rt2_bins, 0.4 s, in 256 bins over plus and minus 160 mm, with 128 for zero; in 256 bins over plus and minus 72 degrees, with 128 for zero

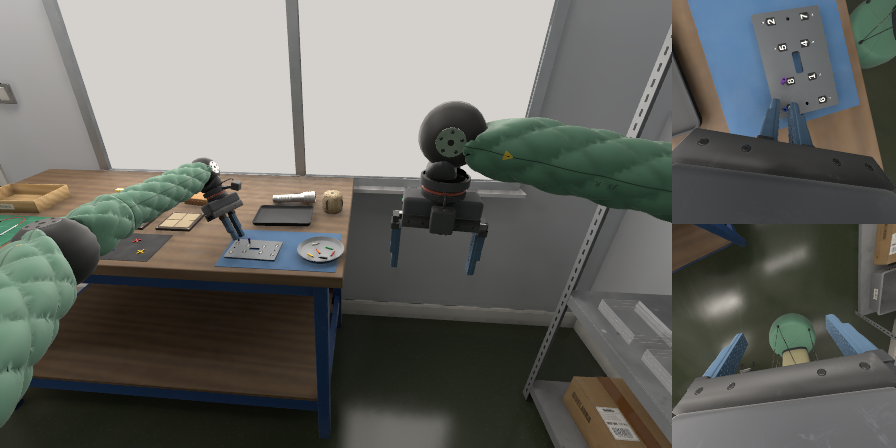R 640 -49 230, 0 0 -100, 0 -100 0, 110. L 984 485 28, -19 -47 -86, -93 36 1, 13. Camera 156 19 551, 86 17 -47, 19 -98 0

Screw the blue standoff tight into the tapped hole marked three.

0 127 129 128 128 128 128 0 125 128 128 129 127 196 224
